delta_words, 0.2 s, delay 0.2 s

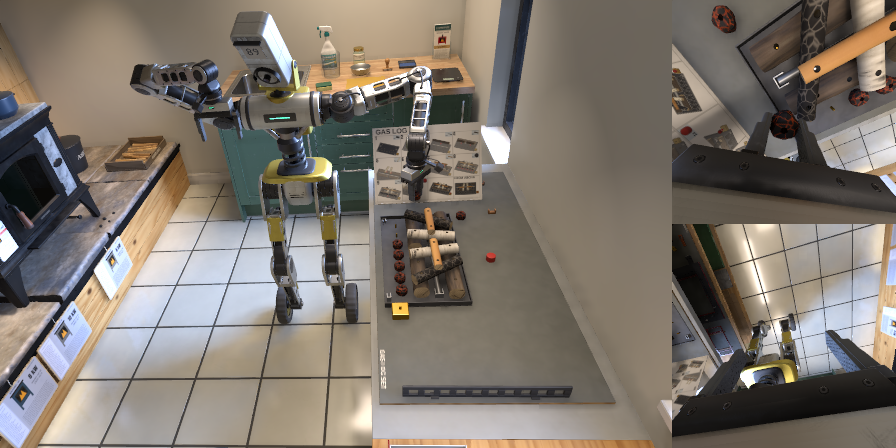R -428 606 1338, 0 100 0, -100 0 6, 110. L 208 900 1351, 0 100 0, -71 1 -70, 34. Base. Camera 1037, -5 60 80, 100 9 0

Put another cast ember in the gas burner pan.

R right 0 L left 71 down 35 near 73 ccw 20 close 10 B500500500
